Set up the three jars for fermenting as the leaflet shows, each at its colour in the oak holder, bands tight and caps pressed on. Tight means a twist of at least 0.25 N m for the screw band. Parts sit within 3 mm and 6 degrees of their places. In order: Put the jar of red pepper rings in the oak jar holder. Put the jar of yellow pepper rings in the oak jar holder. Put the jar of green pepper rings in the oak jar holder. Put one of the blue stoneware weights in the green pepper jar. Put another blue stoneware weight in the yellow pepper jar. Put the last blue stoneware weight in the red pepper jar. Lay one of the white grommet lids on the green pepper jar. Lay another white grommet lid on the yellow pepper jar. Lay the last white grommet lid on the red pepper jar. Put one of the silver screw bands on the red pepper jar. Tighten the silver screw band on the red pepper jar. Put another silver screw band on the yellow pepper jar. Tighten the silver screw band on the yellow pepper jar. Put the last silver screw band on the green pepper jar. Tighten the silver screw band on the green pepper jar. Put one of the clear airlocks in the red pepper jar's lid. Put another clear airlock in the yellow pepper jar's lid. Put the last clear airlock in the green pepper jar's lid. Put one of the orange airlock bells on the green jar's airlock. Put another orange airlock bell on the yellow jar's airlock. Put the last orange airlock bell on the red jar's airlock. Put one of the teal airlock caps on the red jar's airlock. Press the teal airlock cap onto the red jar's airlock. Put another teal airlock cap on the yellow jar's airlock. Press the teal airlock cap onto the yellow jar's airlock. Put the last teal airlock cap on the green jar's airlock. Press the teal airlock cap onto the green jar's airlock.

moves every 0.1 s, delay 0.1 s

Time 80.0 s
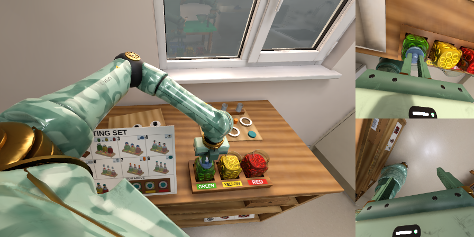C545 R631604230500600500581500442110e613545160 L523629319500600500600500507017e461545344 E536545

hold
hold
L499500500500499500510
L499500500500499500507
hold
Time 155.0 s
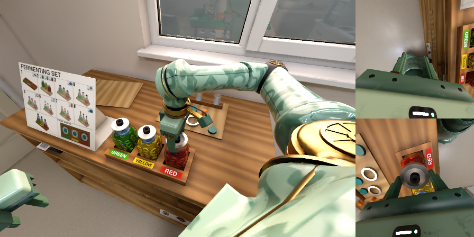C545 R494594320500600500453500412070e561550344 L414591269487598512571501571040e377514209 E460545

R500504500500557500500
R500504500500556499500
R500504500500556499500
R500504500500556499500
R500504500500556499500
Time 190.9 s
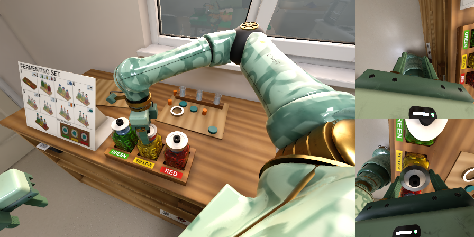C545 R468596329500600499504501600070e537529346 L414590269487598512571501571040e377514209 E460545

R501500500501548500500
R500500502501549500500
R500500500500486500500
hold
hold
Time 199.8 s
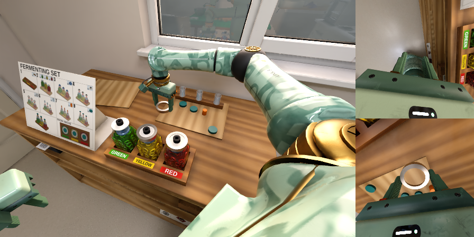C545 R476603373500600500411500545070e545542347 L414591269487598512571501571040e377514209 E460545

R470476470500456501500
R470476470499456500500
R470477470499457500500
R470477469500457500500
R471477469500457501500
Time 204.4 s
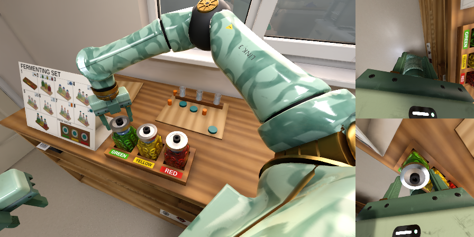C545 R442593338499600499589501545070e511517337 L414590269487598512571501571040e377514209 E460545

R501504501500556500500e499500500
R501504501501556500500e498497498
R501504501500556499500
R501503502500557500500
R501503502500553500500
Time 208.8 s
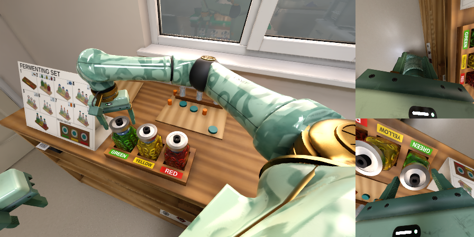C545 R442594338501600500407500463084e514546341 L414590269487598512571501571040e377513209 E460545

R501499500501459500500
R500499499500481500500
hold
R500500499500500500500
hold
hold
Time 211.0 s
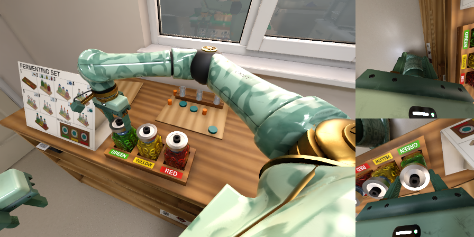C545 R442595338500600499416500554070e514541342 L414590269487598512571501571040e377513209 E460545

R500500501501553499500
R501500501501553499500
R501500501500553500500
R501500501500553500500
R500500501500553499500
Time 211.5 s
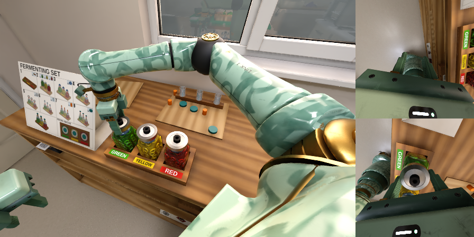C545 R442595338499600499498501600070e514533342 L414590269487598512571501571040e377513209 E460545

R500500501500553499500
R501500501501553500500e498483497
R501500501501553500500
R501500501500554499500
R501500501500554499500
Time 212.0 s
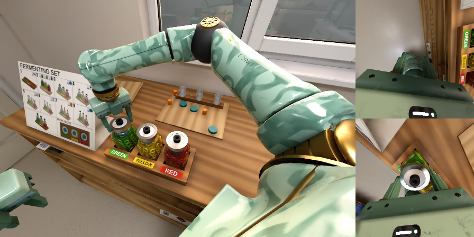C545 R442595338499600500582501557070e513525340 L414590269487598512571501571040e377513209 E460545

R501500501500550499500
R501500501501539499500
R501500501501529499500
R501500501501523499500
R501500501501521500500
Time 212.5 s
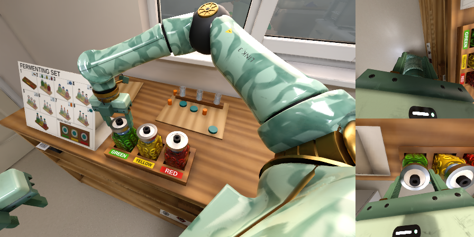C545 R442595338499600500599501486070e512519338 L414590269487598512571501571040e377513209 E460545

R501500501500522500500e498490496
R501500501500521500500
R500500500500499500500
hold
hold
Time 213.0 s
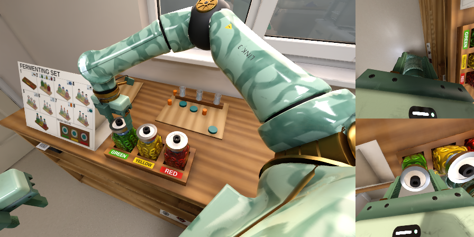C545 R442595338499600500595501468070e511516337 L414590269487598512571501571040e377513209 E460545

hold
hold
R501499498500504500500
R501499498500508500500
R500500499500507500500
R499500500500505500500
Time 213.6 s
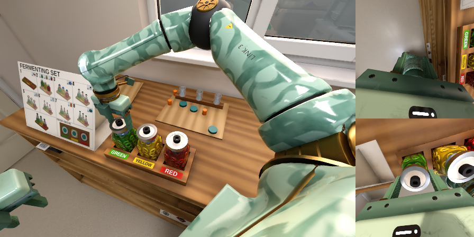C545 R442595338499600500593501463070e511516337 L414590269487598512571501571040e377513209 E460545

R500500499499505500500
R500499499500499500500
hold
hold
hold
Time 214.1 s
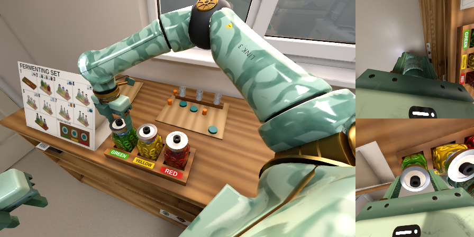C545 R442595338499600500593501462070e511516337 L414590269487598512571501571040e377513209 E460545

hold
R500499499500500500515
hold
hold
R501500500
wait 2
R501493500
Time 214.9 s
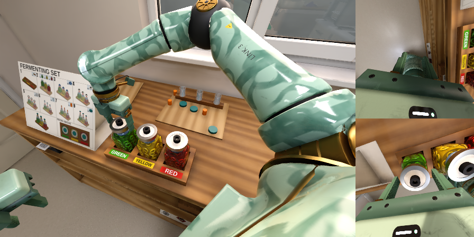C545 R442595338499600500593501462085e511516337 L414590269487598512571501571040e377513209 E460545

R501478501
R509471505500499500500
R526480515500496500500
R541493525500493500500
R548502530500492500500
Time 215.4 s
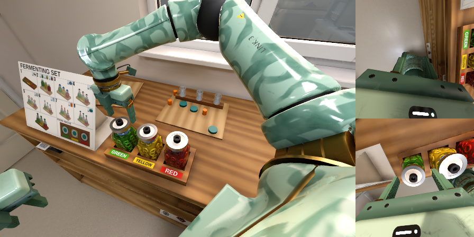C545 R447586341499600500593501464085e518512338 L414590269487598512571500571040e378513209 E460545

R549506530500493500500
R549508529500493499500
R549509529500493499500
R549509530500492499500
R549508530500492499500
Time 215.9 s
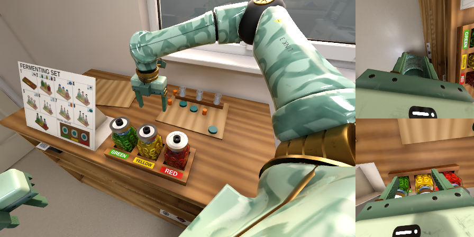C545 R473589357499600500597501478085e543517343 L414590269487598512571501571040e377513209 E460545

R548508529500493499500
R548508529500493500500
R549508530500493500500
R549508530500493499500e530511494
R548508530501492499500e525509493
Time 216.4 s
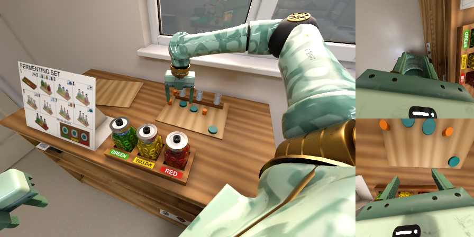C545 R499594373499600500600501492085e564525342 L414590269487598512571501571040e377513209 E460545

R548508529501492499500
R548508529500493499500
R548507530500493500500
R548508530500493500500
R546508528501493500500
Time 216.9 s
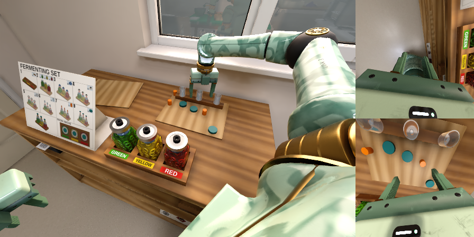C545 R525599389499600499600501506085e575531339 L414591269487598512571501571040e377514209 E460545

R541506525501493499500
R534505522501494499500
R526504516501496499500
R517502511501498500500
R508500505501499500500
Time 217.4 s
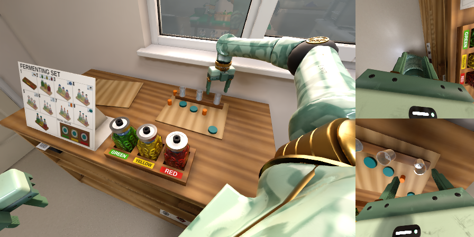C545 R545602402500600500599500517085e577535338 L414590269487598512571501571040e377514209 E460545

hold
hold
hold
hold
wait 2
R502511500500500500470
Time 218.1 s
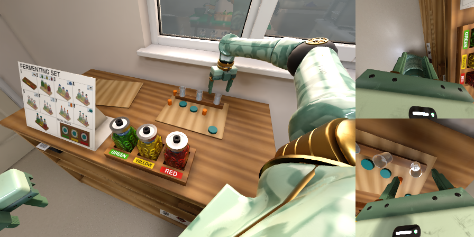C545 R547603403500600500598500518085e577535338 L414590269487598512571501571040e377514209 E460545

R503521500
R503525500e495504503
R501524500
R500518500500500500500
R500513499
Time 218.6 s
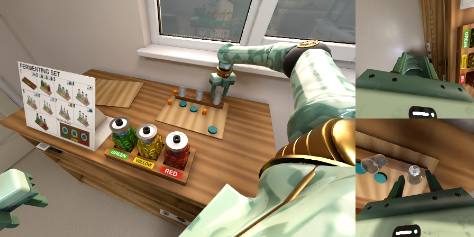C545 R548612403500600500598500518055e575537339 L414590269487598512571501571040e377513209 E460545

R500507500
hold
hold
hold
R500499499500500500476
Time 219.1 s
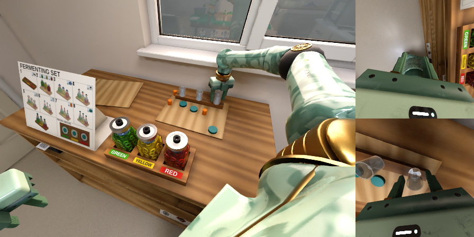C545 R548616403500600500598500518055e574538340 L414590269487598512571501571040e377513209 E460545

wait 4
R500499500500500500494
hold
hold
hold
R500484499
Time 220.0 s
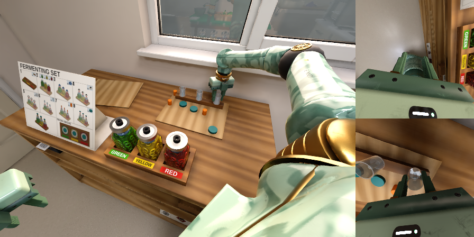C545 R548616403500600500598500518035e574538340 L414590269487598512571501571040e377513209 E460545

R498469495
R489466481
R479471467
R474476459
R472479456
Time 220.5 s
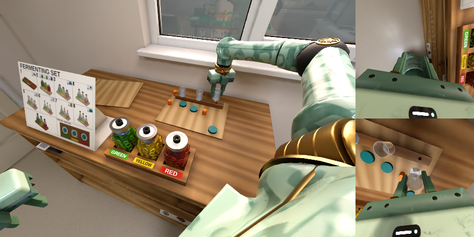C545 R542602394500600501598500518035e581535336 L414590269487598512571501571040e377513209 E460545

R471481455
R471482454
R471482454
R471481454498499500500
R471481454e497490501 Le500500499
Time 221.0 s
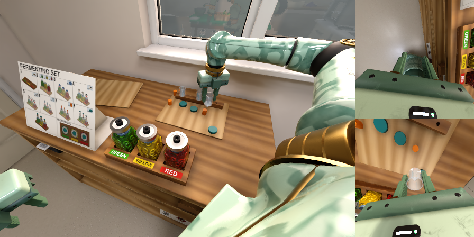C545 R527592371500600501598499518035e588534332 L414590269487598512571501571040e377513209 E460545

R471482454e493488504
R471481454e490486505
R471481454
R471481454
R471481454
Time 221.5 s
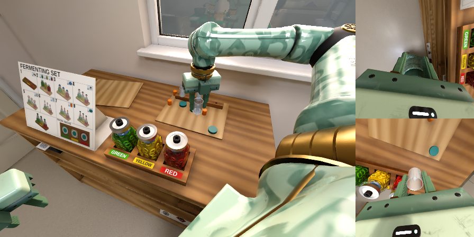C545 R511582347501600501598499519035e583527334 L414590269487598512571501571040e377513209 E460545

R471481454
R471482455
R474486459
R478492464e472477503
R485503476
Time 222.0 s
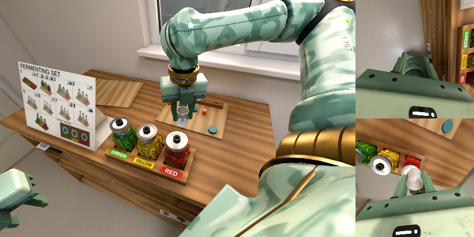C545 R497574325501600501598499519035e569515338 L414590269487598512571501571040e377513209 E460545

R493512487
R498510495
hold
hold
hold
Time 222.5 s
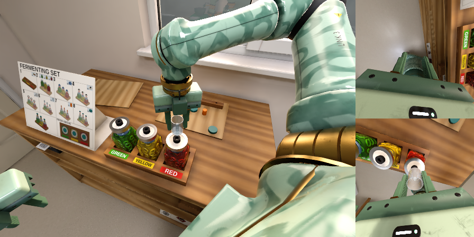C545 R494577320500600500598500519035e563512339 L414590269487598512571501571040e377513209 E460545

R500500499
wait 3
R500500499
R499503499
R499505499
R500505499
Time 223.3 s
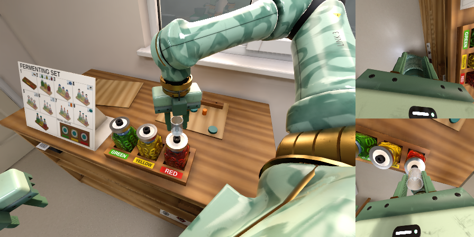C545 R494577319500600500598500519035e563512339 L414590269487598512571501571040e377513209 E460545

R500505499
R500505499
R500505499
R501505499
R501506500
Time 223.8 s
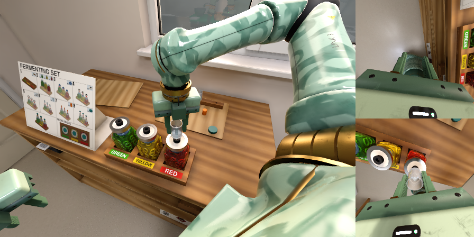C545 R494580319500600500598500519035e562514340 L414590269487598512571501571040e377513209 E460545

R500507500
R500505500
R500505499
R500505499
R500504500
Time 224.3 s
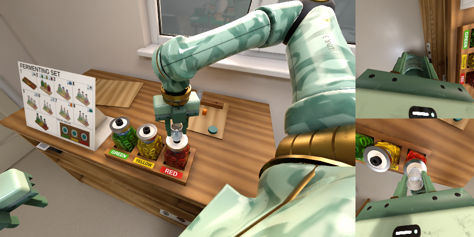C545 R494584319500600500598500519035e562515341 L414590269487598512571501571040e377513209 E460545

R500502500
hold
hold
R500500500
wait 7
R500500500500500500519
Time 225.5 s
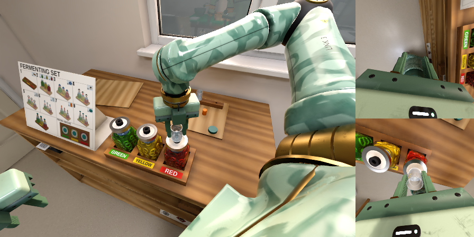C545 R494584319500600499598500519035e561516341 L414590269487598512571501571040e377513209 E460545

hold
hold
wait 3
R500497499
R500485499
R501472502
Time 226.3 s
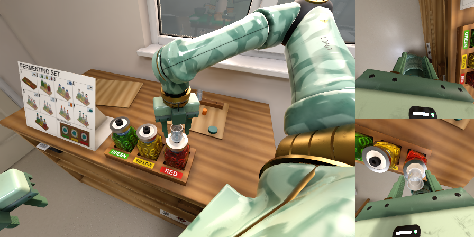C545 R494584319500600499598500519054e561516341 L414590269487598512571501571040e377513209 E460545

R505469513501500501500
R509474526
R514491538502500500500
R516508546503500500500
R517517549503500500500
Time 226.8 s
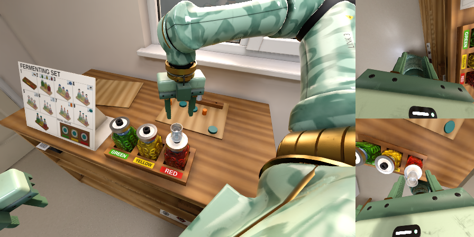C545 R497572329499600501598501519054e569514338 L414590269487598512571501571040e377513209 E460545

R517518549503500500500
R517519548503500500500
R517519548504500500500
R517519549504500500500
R517519549504501501500
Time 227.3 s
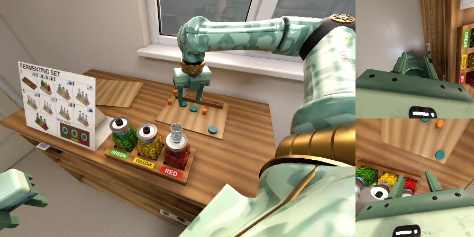C545 R506581355499600505598500519054e577525337 L414590269487598512571501571040e377513209 E460545

R517519549504501501500
R517519549504500500500
R516519549504500500500
R516519549504500501500
R517519549504500501500
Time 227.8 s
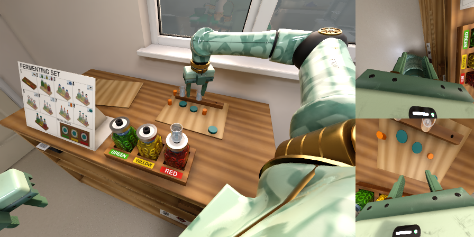C545 R515591381498599510598500518054e577530338 L414590269487598512571501571040e377513209 E460545

R516518547504500500500e484504508
R514516542504500500500e483503508
R512513537
R509511529503500500500
R506508521
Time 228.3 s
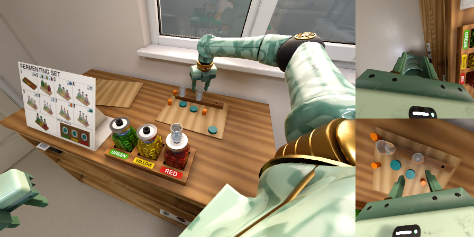C545 R523600405497599515598500518054e570533341 L414591269487598512571501571040e377513209 E460545

R503504511502500500500
hold
hold
hold
hold
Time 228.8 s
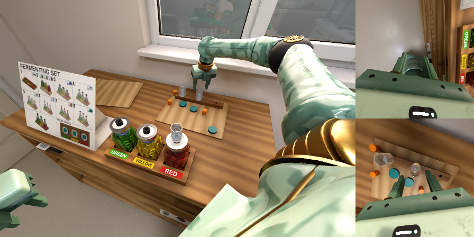C545 R524603410497599517598500518054e567535343 L414591269487598512571501571040e377513209 E460545

hold
hold
R501510501
R501521503
R500526504
R500524504
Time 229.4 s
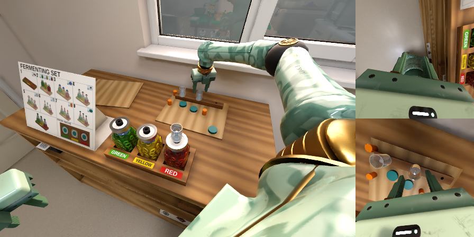C545 R524609411497599517598500518054e565537343 L414591269487598512571501571040e377513209 E460545

R500518503
R500513502
R500507501
hold
hold
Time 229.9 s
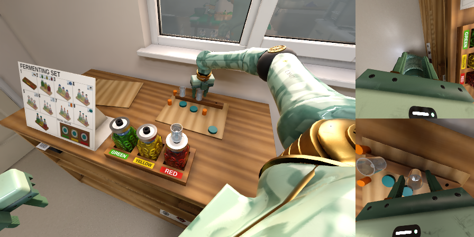C545 R524616413497599517598500518054e562541344 L414591269487598512571501571040e377513209 E460545

hold
R501499500500500500476
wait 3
R500499499500500500494
hold
hold
R499484499
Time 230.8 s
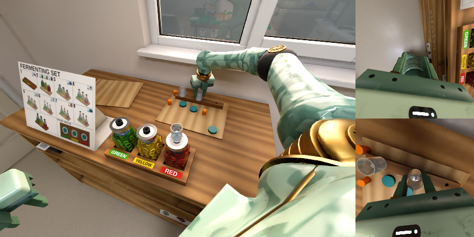C545 R524616413497599517598500518035e562541344 L414591269487598512571501571040e377513209 E460545

R497469496
R489465482
R479470467e518481493
R473476459e514483494
R470480456e508486496
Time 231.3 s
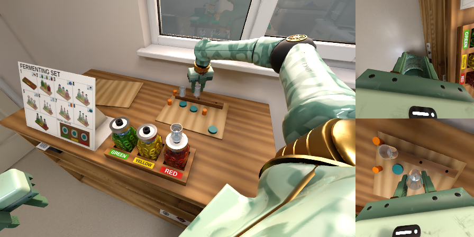C545 R518602403497598518598500518035e568534342 L414590269487598512571501571040e377513209 E460545

R470481455
R470481454
R470481454
R469482454
R469482454
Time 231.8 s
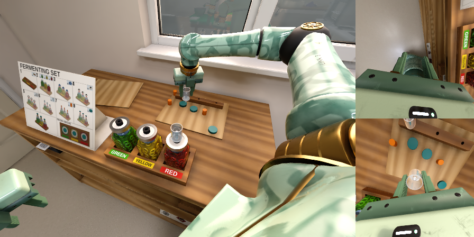C545 R502592380497598518598500518035e570528341 L414590269487598512571501571040e377513209 E460545

R470481455
R470481454499499500500
R470481454e476477501
R470481454
R469481455
